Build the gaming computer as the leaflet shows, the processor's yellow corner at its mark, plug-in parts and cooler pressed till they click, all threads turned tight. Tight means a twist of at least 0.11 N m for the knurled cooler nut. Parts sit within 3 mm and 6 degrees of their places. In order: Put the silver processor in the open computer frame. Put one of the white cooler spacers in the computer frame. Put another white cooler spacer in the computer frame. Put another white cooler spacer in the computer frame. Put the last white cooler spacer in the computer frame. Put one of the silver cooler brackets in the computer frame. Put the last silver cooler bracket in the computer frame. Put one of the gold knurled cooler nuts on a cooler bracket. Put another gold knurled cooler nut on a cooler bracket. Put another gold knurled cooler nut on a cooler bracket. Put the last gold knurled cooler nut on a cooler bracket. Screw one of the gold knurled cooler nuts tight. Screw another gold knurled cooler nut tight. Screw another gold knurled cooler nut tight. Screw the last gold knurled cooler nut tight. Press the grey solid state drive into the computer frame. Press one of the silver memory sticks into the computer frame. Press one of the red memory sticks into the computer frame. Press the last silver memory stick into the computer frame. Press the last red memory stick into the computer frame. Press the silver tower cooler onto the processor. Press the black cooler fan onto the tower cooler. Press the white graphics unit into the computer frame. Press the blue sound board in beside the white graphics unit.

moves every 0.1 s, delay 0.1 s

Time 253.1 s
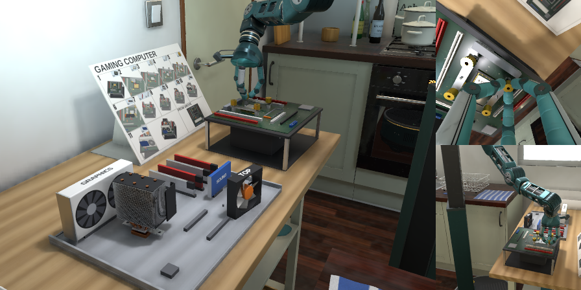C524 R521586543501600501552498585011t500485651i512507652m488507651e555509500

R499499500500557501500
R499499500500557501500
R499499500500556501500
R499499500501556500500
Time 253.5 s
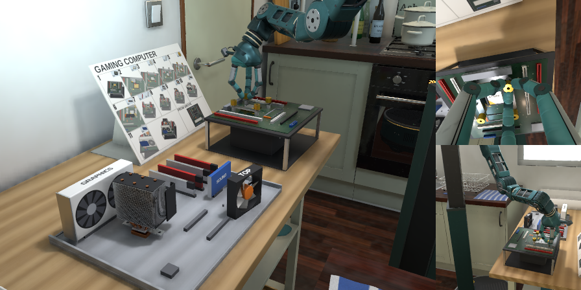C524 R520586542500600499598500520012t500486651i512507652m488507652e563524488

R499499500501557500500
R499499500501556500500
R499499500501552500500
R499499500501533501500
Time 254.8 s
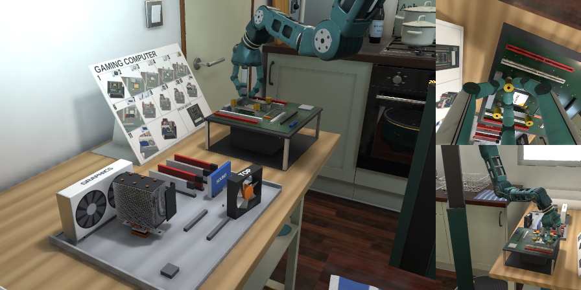C524 R520585542500600500575500433015t500484652i514508653m487508652e566533473

R500501500500453500500t500494500i505503500m494503500
R500500501500447500500i506504500m493504501
R500500501500444500500t500495501
R500500500499443500500i502501500
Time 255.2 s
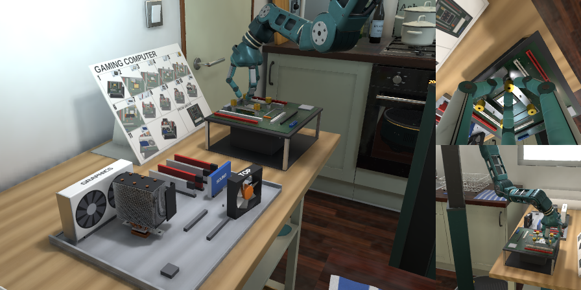C524 R520586542500600500600500490025t500479652i518511652m482510652e565529481

R500500500499443500500
R500499501500444500500
R500499500501444500500
R500499499503444499500
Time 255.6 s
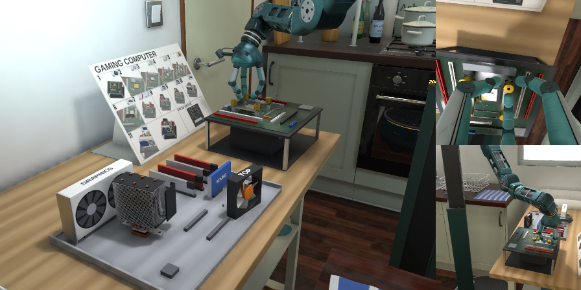C524 R520586543500600501575499566031t500477652i521512652m479512653e560517494

R499499498505444495500
R499499497508445492500
R498498497508446490500
R499499498506446490500
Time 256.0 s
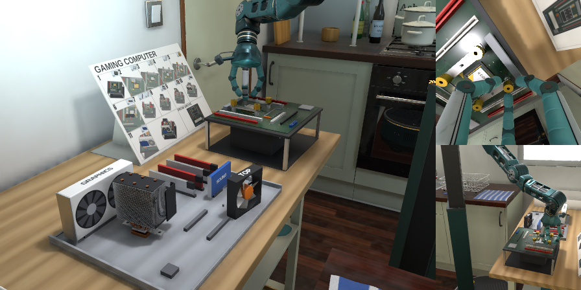C524 R520585543503600509504491600031t500477652i521512652m479512653e550506500

R499499500501445492500
R501500500497445494500
R501500502494444498500
R501501501491445500500
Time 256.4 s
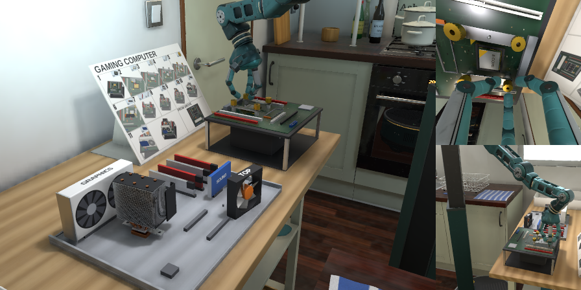C524 R520585542503599515431492572031t500477652i520512652m479512653e543505496

R500501501490445499500
R499501500492445496500
R499501500496444496500
R499501499499444498500
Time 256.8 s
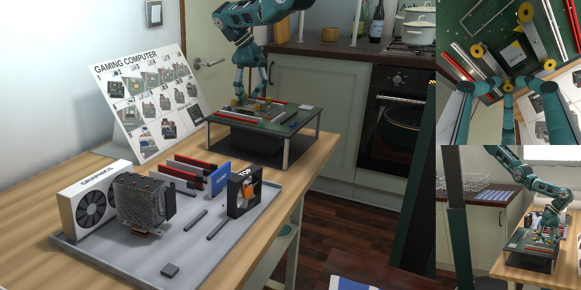C524 R520585543498600501400498502031t500477652i520512652m479512653e542509492

R501500498500443500500
R501499498501444500500
R501500499501444500500
R500501499500444500500
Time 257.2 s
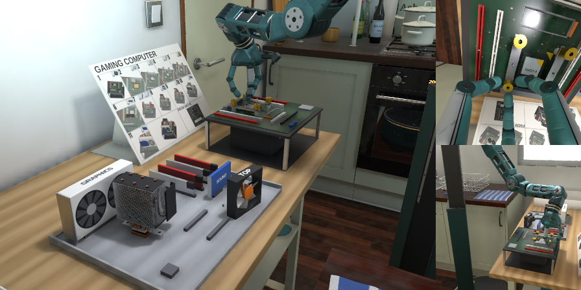C524 R520585542500600500430500428031t500477652i520512652m479512653e550524480

R501501500500444500500
R501500500501448501500
R501500501501466501500
hold
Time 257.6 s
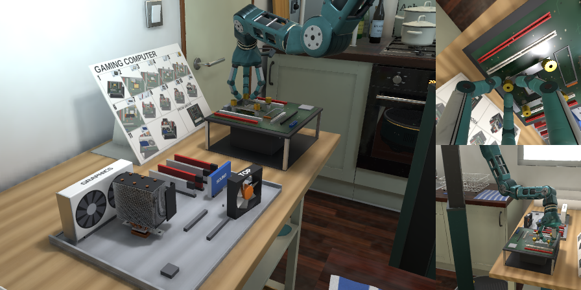C524 R520585542500600500502500400031t500477652i520512652m479512653e560532472

R500500500500498500500
hold
Rt500502500i498499500m503498500
Rt500504500i496498500m505497500
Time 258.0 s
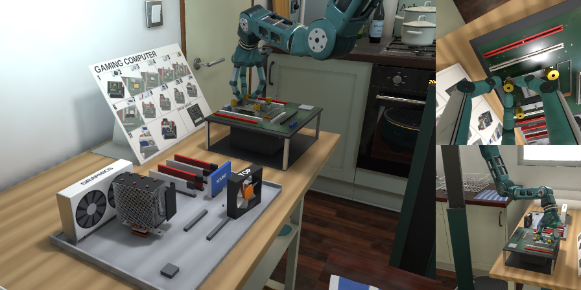C524 R520585543500600500514500401031t500477652i520512652m479512653e561532471

Rt500504500
Rt500504500i496498500m505497500
Rt500504500i496498500m505497500
R500500500500501500500t500504500i496498500m505497500
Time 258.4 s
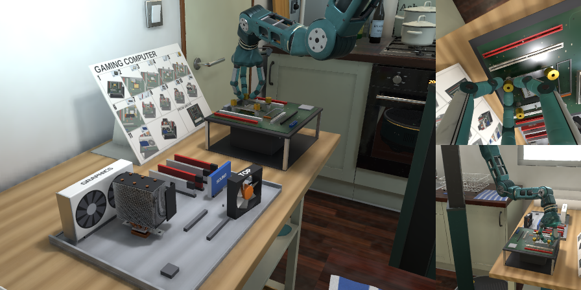C524 R520585542500600500514500401021t500481652i517510652m484509653e561532471

Rt500504500i496498500m505497499
R500500500500502500500t500504500i496498500m501500499
R500500500500506500500t500503499i496498498m506497497
R500500500500523500500t500508496i489494494m513493493
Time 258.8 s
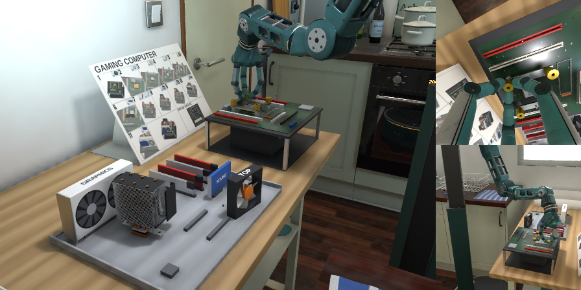C524 R520585542500600500512500401014t500484653i514508653m487507653e561532471

R500500500499540500500t500510494i487492491m516491491
R500500500500551500500t500511494i487492492
R500500500500555499500t500512494i485492491m517490490
R500499500500556499500t500513493i484491490m518489489
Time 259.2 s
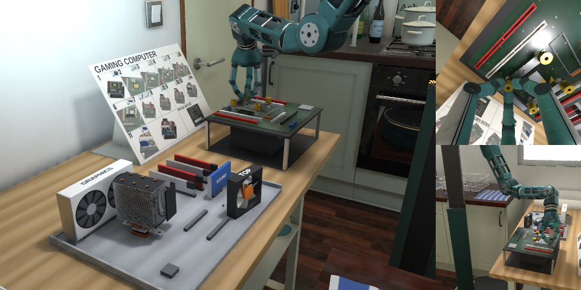C524 R520586542499600500463499407012t500485652i512507652m488507652e556529475

R500499500500557500500t500514493i483490490m519489488
R500499499500557500500
R500499499500556501500
R500499499502556502500
